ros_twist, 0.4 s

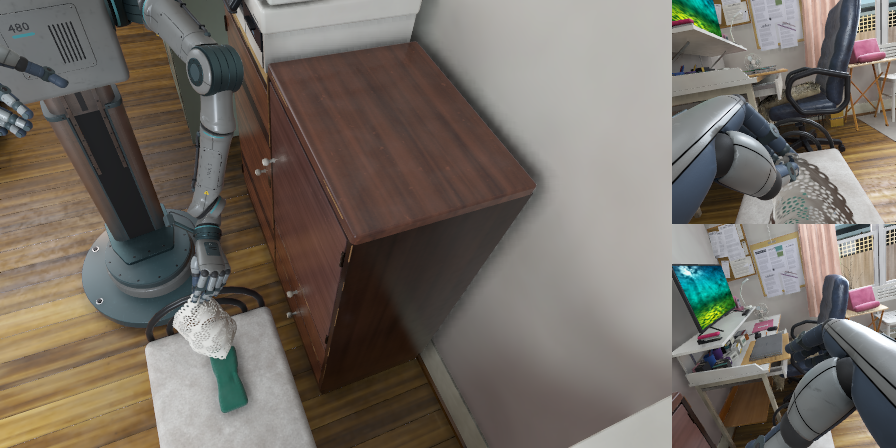R 457 -24 1196, 49 68 -54, 87 -46 21, 93, tips 15 -10 122, 21 103 119, 4 105 123, -13 105 119, -28 101 98. L 586 78 689, 43 -53 -73, -89 -12 -44, 0, tips 15 -43 122, 21 -53 121, 4 -50 124, -12 -48 120, -27 -50 106. Camera 1111 51 1645, -47 36 -80, 50 86 9

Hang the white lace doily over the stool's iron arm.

right_twist: {linear: {x: 0.000, y: 0.000, z: 0.000}, angular: {x: 0.00, y: 0.00, z: 0.00}}
right_gripper: {position: 0.093}
right_thumb: {thumb_x: 0.000, thumb_y: 0.000, thumb_z: 0.000}
right_index: {index_x: 0.000, index_y: 0.000, index_z: 0.000}
right_middle: {middle_x: 0.000, middle_y: 0.000, middle_z: 0.000}
right_ring: {ring_x: 0.000, ring_y: 0.000, ring_z: 0.000}
right_little: {little_x: 0.000, little_y: 0.000, little_z: 0.000}
left_twist: {linear: {x: -0.113, y: 0.017, z: -0.046}, angular: {x: -0.01, y: 0.00, z: -0.04}}
left_gripper: {position: 0.000}
left_thumb: {thumb_x: 0.000, thumb_y: 0.000, thumb_z: 0.000}
left_index: {index_x: 0.000, index_y: 0.000, index_z: 0.000}
left_middle: {middle_x: 0.000, middle_y: 0.000, middle_z: 0.000}
left_ring: {ring_x: 0.000, ring_y: 0.000, ring_z: 0.000}
left_little: {little_x: 0.000, little_y: 0.000, little_z: 0.000}
